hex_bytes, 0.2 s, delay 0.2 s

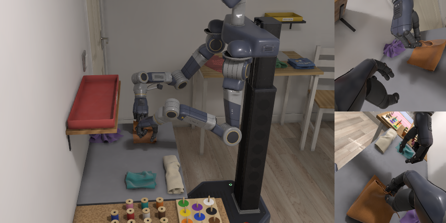R -115 861 1593, -1 100 8, 9 8 -99, 0, tips 16 44 122, 25 55 125, 7 55 124, -10 43 56, -22 42 51. L -93 840 1424, -12 99 7, 86 14 -49, 40, tips 15 -20 124, 24 -74 125, 7 -75 125, -10 -40 66, -21 -39 60. Base. Camera 942, 0 44 90, 100 0 0

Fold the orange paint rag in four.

7FB86D85585581781BFFF800800800800800800800800800800800800800800800800800800800800800970800800800800800800800800800800800800800800800800800800
